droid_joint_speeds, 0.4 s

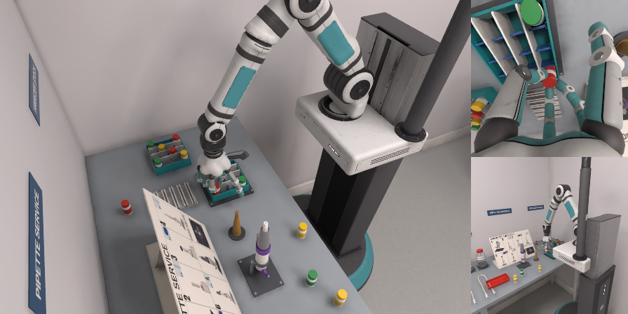R joints 1 31 120 0 29 -25, 505 -9 76, 0 0 -100, 92 40 0, 20, tips 0 -18 146, 90 -30 145, 10 15 147, -11 14 146, -89 -29 145. Torso joints 712. Base. Camera 730 696 947, -27 -65 -71, -92 39 0

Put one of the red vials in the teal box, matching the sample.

[0.00, 0.08, -0.02, 0.00, -0.06, 0.00, 0.88, 0.000, -0.025, 0.012, 0.000, 0.000, 0.000, 0.012, 0.019, 0.011, -0.010, 0.014, 0.009, 0.000, 0.000, 0.000, 0.000, 0.000, 0.000, 0.000]
